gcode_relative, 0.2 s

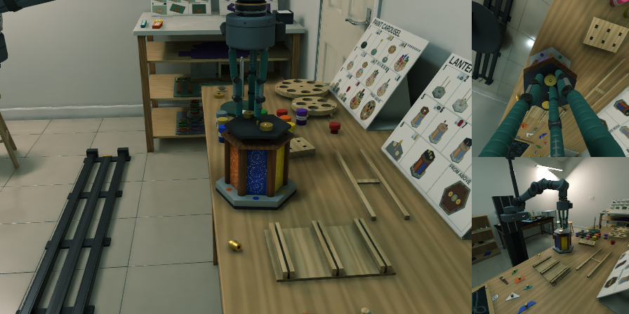R 692 199 1012, 0 0 -100, 32 95 0, 32. Base. Camera 569 -766 1360, 9 90 -43, 100 -10 0

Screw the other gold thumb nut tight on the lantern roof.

G91 G1 X0.1 Y-0.1 Z-0.3 A0.0 B0.4 C24.5 S31.8
